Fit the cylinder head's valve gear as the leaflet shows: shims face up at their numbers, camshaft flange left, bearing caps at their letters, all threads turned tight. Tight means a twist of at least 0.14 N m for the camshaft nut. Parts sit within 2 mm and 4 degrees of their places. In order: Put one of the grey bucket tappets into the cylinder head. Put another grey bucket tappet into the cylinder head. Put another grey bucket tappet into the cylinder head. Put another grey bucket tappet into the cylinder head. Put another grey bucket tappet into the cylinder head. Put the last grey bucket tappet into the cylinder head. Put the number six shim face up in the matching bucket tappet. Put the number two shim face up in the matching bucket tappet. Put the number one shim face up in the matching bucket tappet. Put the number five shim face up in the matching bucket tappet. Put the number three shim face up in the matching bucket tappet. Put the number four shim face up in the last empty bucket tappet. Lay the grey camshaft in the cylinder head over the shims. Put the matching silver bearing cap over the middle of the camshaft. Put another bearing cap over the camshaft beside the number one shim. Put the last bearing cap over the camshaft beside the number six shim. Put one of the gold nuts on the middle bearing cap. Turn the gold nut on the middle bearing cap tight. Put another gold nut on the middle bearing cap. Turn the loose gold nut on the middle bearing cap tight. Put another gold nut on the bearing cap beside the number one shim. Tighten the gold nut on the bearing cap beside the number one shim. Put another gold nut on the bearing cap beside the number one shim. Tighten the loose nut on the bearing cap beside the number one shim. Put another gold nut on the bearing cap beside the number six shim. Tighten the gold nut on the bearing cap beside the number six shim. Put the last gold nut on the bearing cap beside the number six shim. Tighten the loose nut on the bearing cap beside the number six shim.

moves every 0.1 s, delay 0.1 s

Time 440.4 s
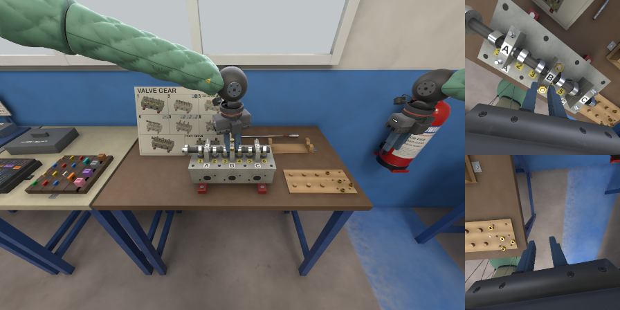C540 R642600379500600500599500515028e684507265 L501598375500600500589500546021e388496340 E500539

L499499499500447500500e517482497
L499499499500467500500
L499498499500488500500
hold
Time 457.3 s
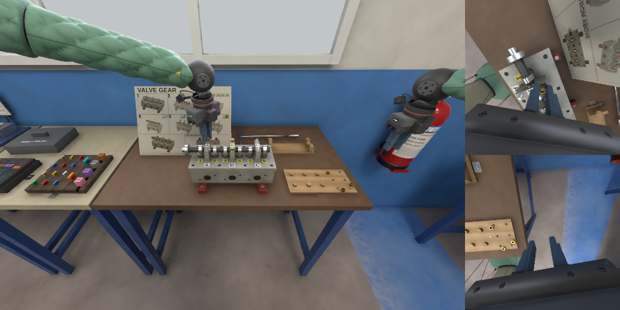C540 R642600379500600500599500515028e684507265 L478597388500600500560500580012e371499332 E500539

L499500499500522500500
L500500499500543500500e499516509
L500500499500554500500
L500500499500556500500
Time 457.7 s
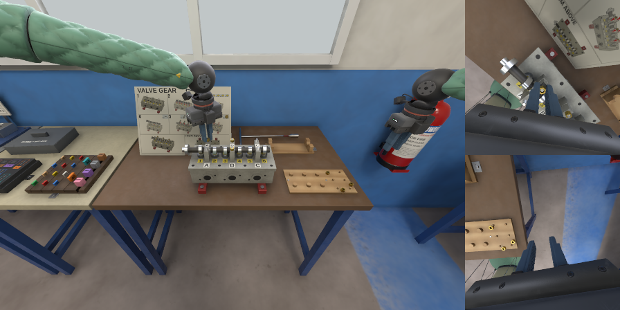C540 R641600379500600500599500515028e684507265 L479598388500600500587500549012e370503333 E500539

L500500499500556500500e499519508
L500500499500557500500
L500500498500558500500e498518507
L500500498500556499500
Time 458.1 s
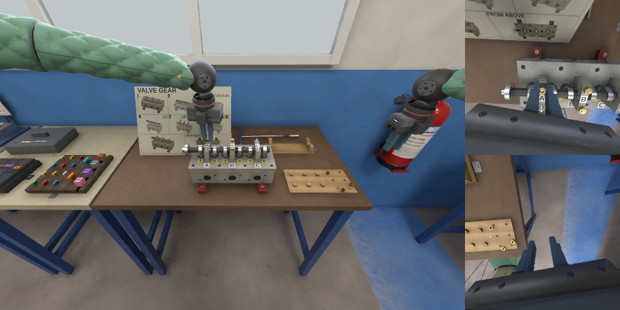C540 R642600379500600500599500515028e684507265 L479597388500600500596500472012e368509335 E500539

L500500498500557500500e500516507
L500500498500557500500
L500500498500558500500e501516507
L499500498500556500500
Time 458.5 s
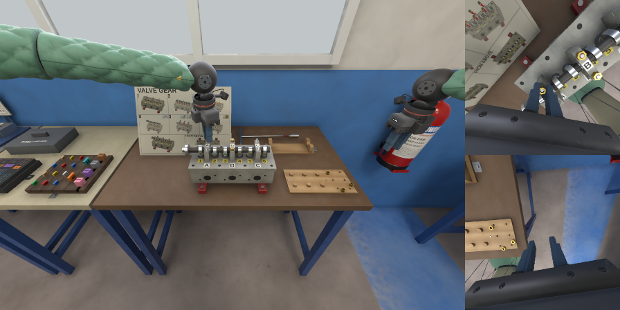C540 R642600379500600500599500515028e684507265 L480597388500600500544500410012e366515337 E500539

L499500498500556500500e499514505
L499500497500557500500
L499500498500556500500e500514505
L498500498499557500500
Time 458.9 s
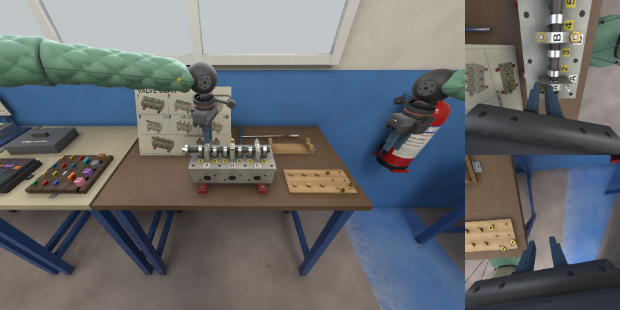C540 R642600379500600500599500515028e684507265 L480597387500600501466500406012e365520337 E500539

L498500498500557500500e499513504
L498500498500556500500
L498500498500557500500e500512504
L498500498500556500500
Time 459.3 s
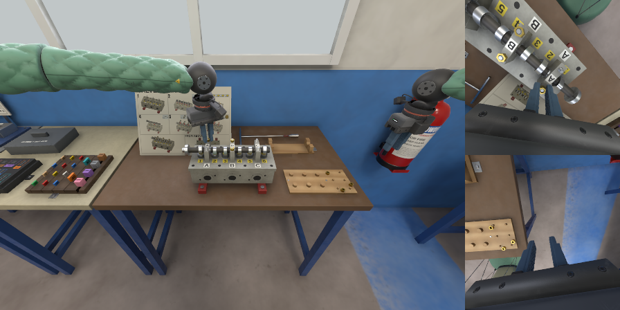C540 R642600379500600500599500515028e684507265 L479598387500600500408500460012e363524338 E500539

L498500499500557500500e501512504
L498500499500557500500
L498500499500556500500e503512505
L498500499500552500500
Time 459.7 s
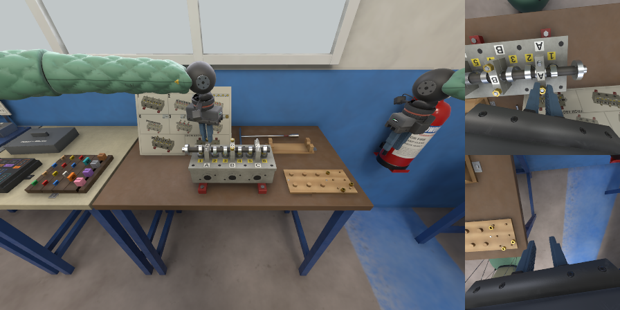C540 R642600379500600500599500515028e684507265 L479597387500600500408500539012e362528338 E500539

L498500499500535500500
hold
hold
hold
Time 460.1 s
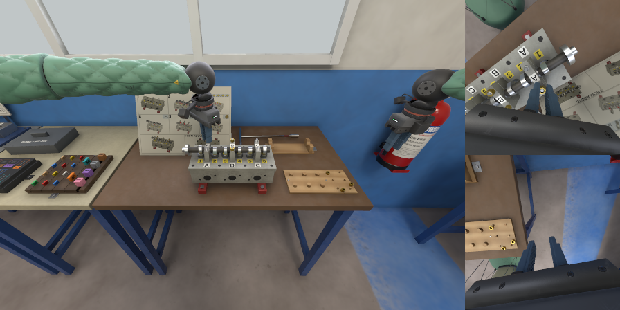C540 R642600379500600500599500515028e684507265 L479598387500600500431500573012e362531338 E500539

L499500499500500500510
L499500499500500500509
hold
L499498498
L499498498500488500500e505497503
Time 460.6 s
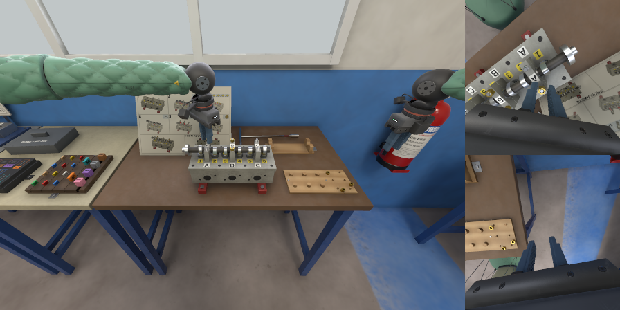C540 R642600379500600500599500515028e684507265 L479598387500600500431500573021e362531338 E500539

L500498498500467500500
L500498499500451500500e506494503
L500499499500445500500
L500498500500444500500e505493502
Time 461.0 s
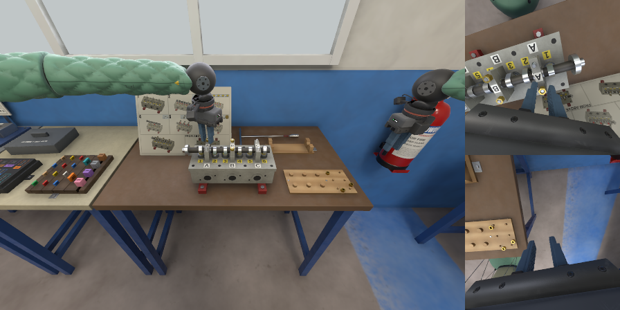C540 R642600379500600500599500515028e684507265 L479598387500600500408500540021e362529338 E500539

L500499499500444500500
L500498499500444500500e506492502
L500498499500444499500
L500498500500444499500e506492502
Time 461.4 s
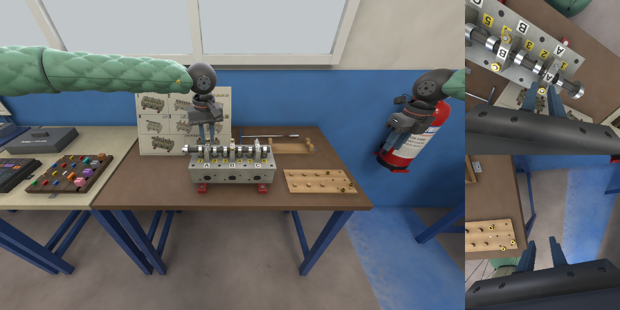C540 R642600379500600500599500515028e684507265 L479598387500600500408499462021e363525338 E500539

L499499500500444500500
L499498500500444500500e508490502
L499499499500444500500
L499498499500444500500
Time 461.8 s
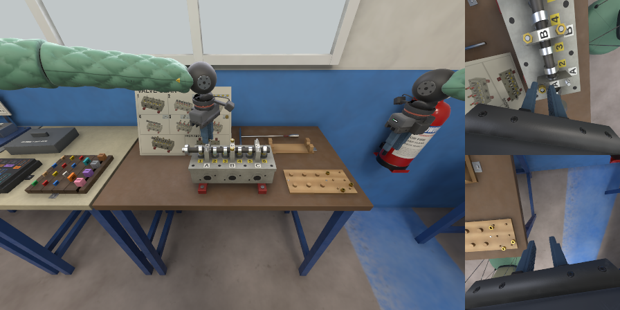C540 R642600379500600500599500515028e684507265 L479598387500600500464500407021e364521337 E500539

L499498500500445500500e507491502
L499499500500444500500
L499498499500444500500e509489502
L498498499500443500500
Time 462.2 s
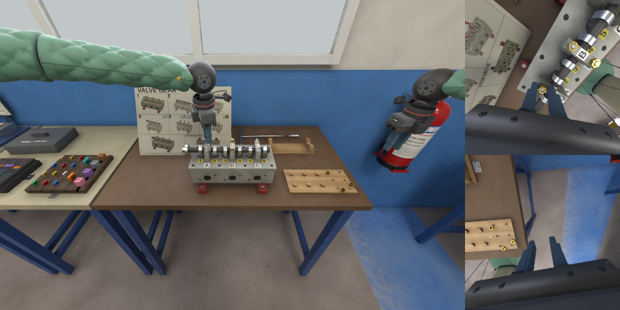C540 R642600379500600500599500515028e684507265 L479598387500600500542500409021e366516337 E500539

L498498499501445500500e508489501
L498499499500444500500
L499498499500444500500e509488501
L499499499500444500500
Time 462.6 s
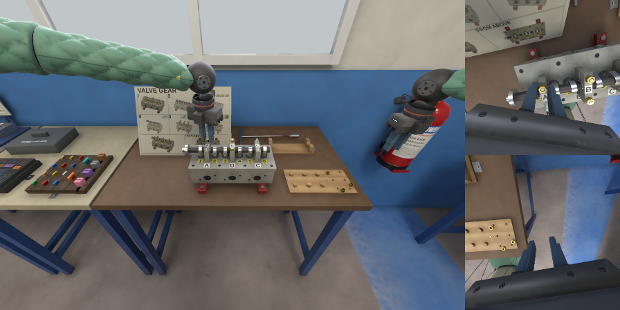C540 R642600379500600500599500515028e684507265 L479597387500600500594500467021e367511335 E500539

L499498499500444500500e511486501
L499499498500444500500
L499498498500444500500
L499499498500443500500e513484500
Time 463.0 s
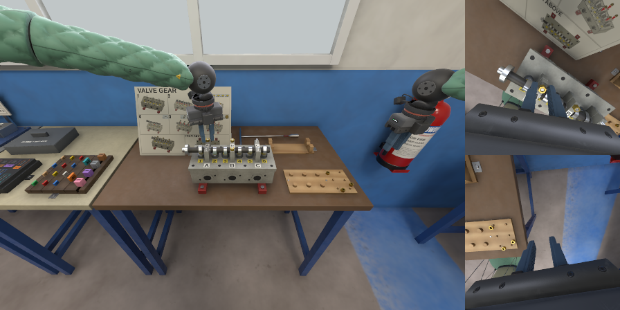C540 R642600379500600500599500515028e684507265 L479598387500600500589500545021e370504334 E500539

L499498499500445500500
L500498499500457500500
L499498499500477500500
hold
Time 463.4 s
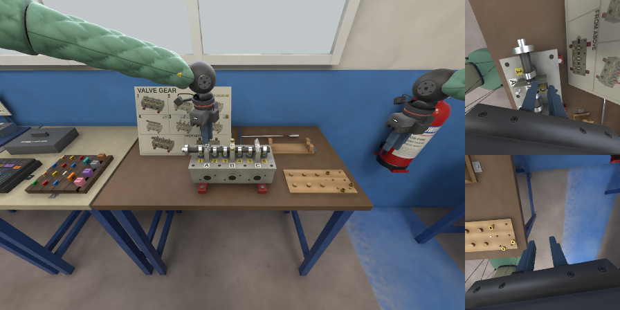C540 R642600379500600500599500515028e684507265 L479597387500600500534500594021e373497332 E500539

hold
L499499499500501500479
hold
L500498499500500500500
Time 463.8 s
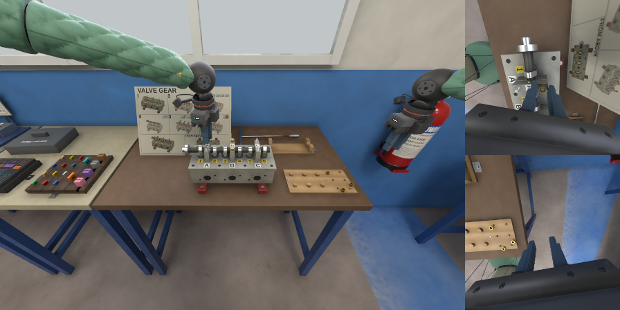C540 R642600379500600500599500515028e684507265 L479597387500600500529500596021e373497332 E500539

hold
L499498498500512500500
L499498498500533500500
L499498498500549500500e496519508
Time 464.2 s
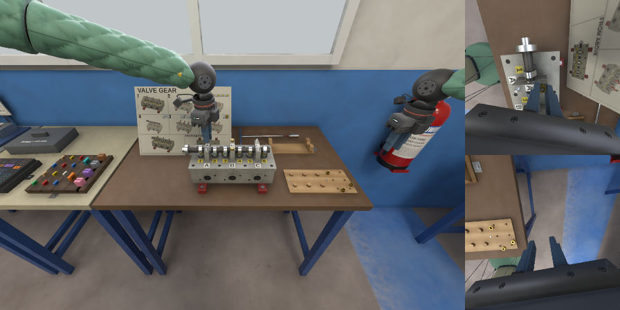C540 R642600379500600500599500515028e684507265 L479597387500600500534500594012e373497332 E500539

L499498498500554500500
L499499498500555500500e497519508
L499499498500557500500
L499499498500555500500
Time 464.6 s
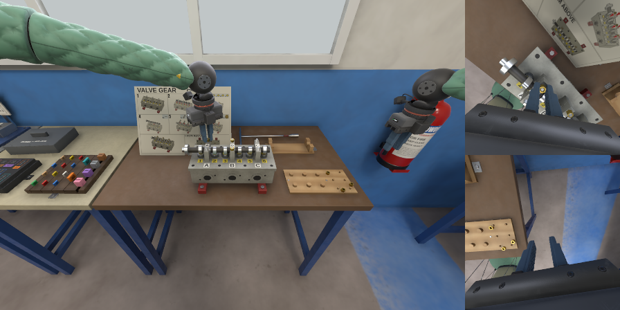C540 R642600379500600500599500515028e684507264 L479597387500600500589500546012e370504334 E500539

L499498498499556500500e498519508
L499498498499555500500
L499498498500556500500e500516507
L499499498500555500500
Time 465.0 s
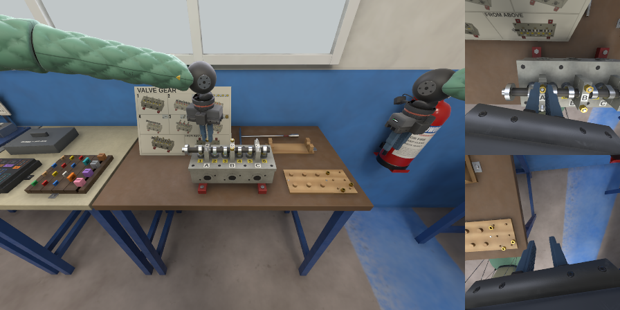C540 R642600379500600500599500515028e684507264 L479598387500600500595500469012e367511335 E500539

L499499498500555500500e500515506
L499499498500554500500
L499499498499555500500
L499499498499555500500e500514506
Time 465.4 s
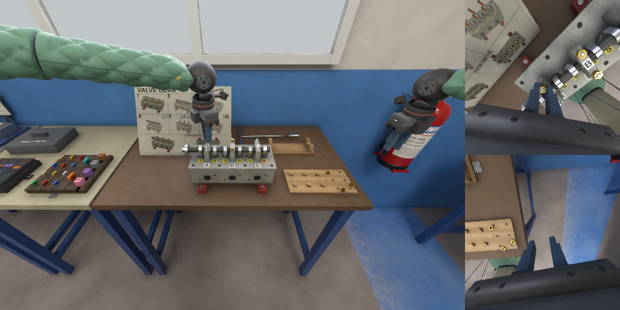C540 R642600379500600500599500515028e684507264 L479597387500600501544501410012e365516336 E500539

L499499498500556500500
L499499499500554500500
L499499499500555500500e502514506
L499499499500554500500
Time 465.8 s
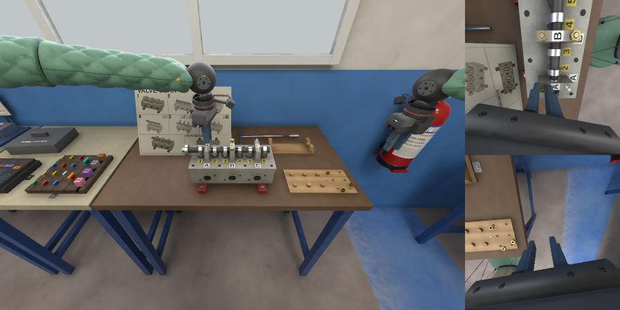C540 R642600379500600500599500515028e684507265 L479598387500600500467500406012e364521337 E500539

L499499499500555500500e502511505
L499499499500556500500
L499499499500556500500
L499499499500554500500e502511505
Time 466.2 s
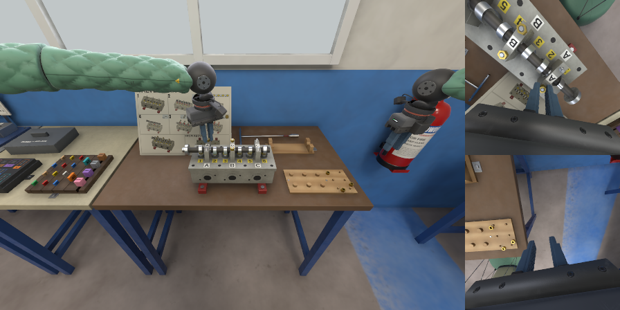C540 R642600379500600500599500515028e684507265 L479598387500600500409500458012e363525338 E500539

L499499499500556500500
L499499499500556500500
L499499499500555500500e502510504
L499499499500543500500
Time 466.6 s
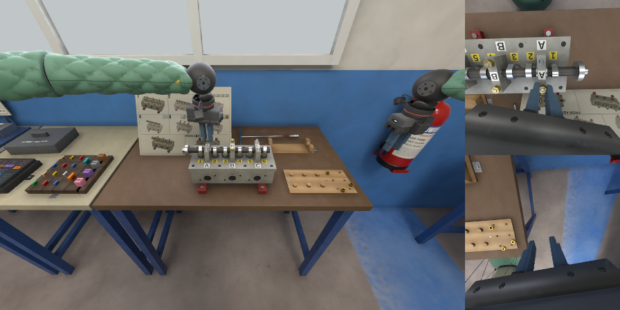C540 R642601379500600500599500515028e684507265 L479598387500600500406500535012e362530338 E500539

L499499499500523500500
hold
hold
L499499499500500500510
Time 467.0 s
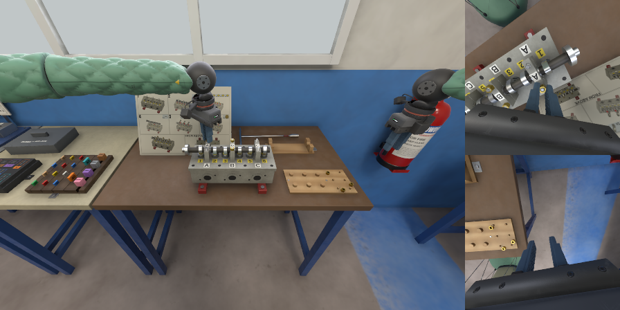C540 R642600379500600500599500515028e684507265 L479598387500600500427500568012e362531339 E500539

L499499499500500500509
hold
hold
L499498499500496500500
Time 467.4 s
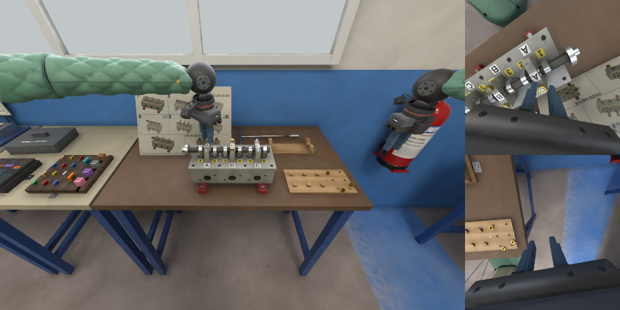C540 R642600379500600500599500515028e684507265 L479598387500600500427500568021e362531339 E500539

L499498499500477500500
L499498499500457500500e504495502
L499499499500447500500
L499498499500445500500e505493502
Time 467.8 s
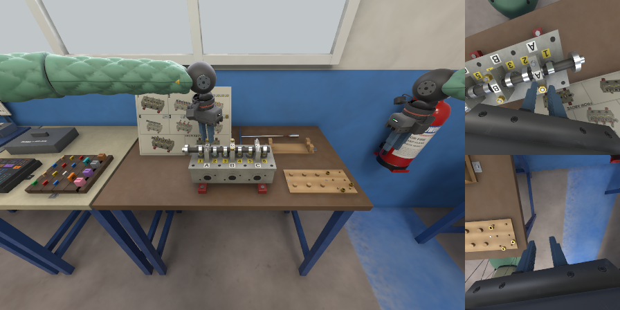C540 R642600379500600500599500515028e684507265 L479598387500600500409500542021e363529338 E500539

L499498499500445500500
L499498499500444500500e504492501
L499499498500444500500
L499498499501443500500e506493502
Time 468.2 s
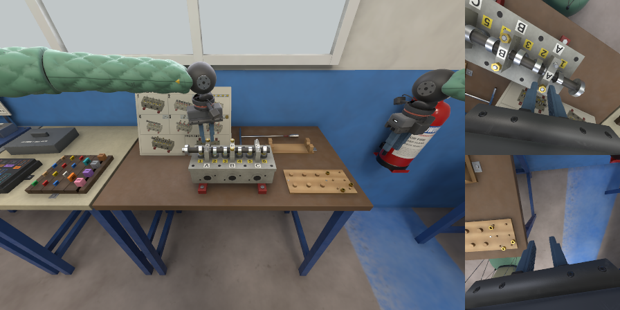C540 R642600379500600500599500515028e684507265 L479598387500600500406500465021e363526338 E500539

L499499499500445500500e506492502
L499499499500445500500
L499499499500445500500e507492502
L500499499500444500500
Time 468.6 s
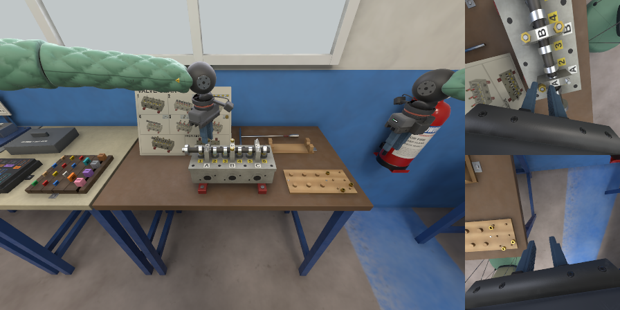C540 R642600379500600500599500515028e684507265 L479598387500600500460500408021e364522337 E500539

L500498499500444500500e507491502
L499498499501444500500
L499498499501444500500e507490501
L499499498500445500500
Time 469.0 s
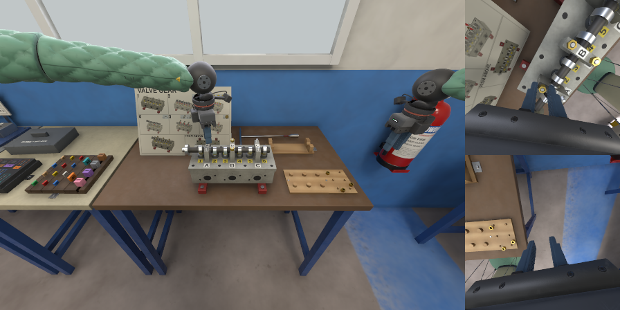C540 R642600379500600500599500515028e684507265 L479598387500600500540500408021e365517337 E500539

L499498499500445500500e508489501
L499499499500444500500
L499498499500444500500e509487501
L499499499500444500500
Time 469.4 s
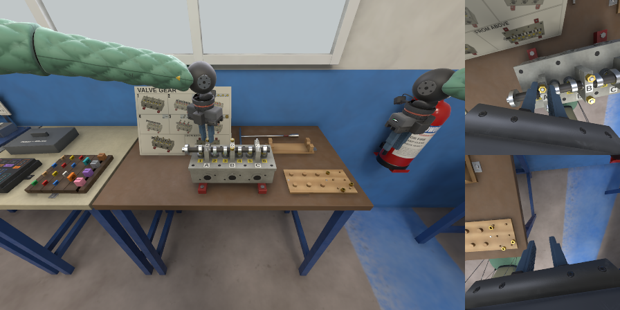C540 R642600379500600500599500515028e684507265 L479597387500600500593500464021e367511335 E500539

L499498499500444500500
L499499499500444500500e510487501
L499498499500444500500
L499498499500444500500
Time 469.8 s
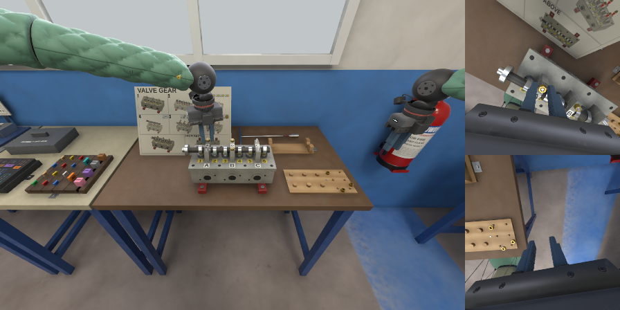C540 R642600379500600500599500515028e684507265 L479598387500600500590500543021e369506334 E500539

L499499499500444500500e514486501
L499498499500448500500
L499498499500467500500
L499499499500487500500
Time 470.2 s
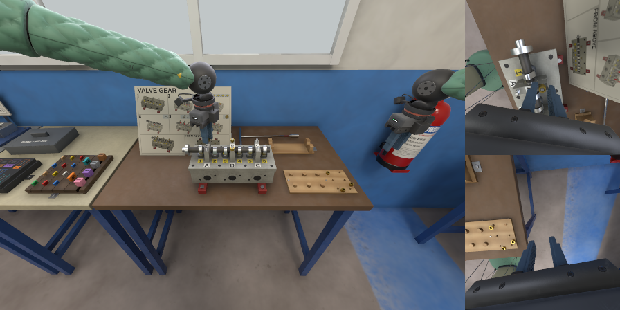C540 R642600379500600500599500515028e684507265 L479598387500600500533500594021e373498333 E500539

L499499499
L499499499500500500479
hold
hold
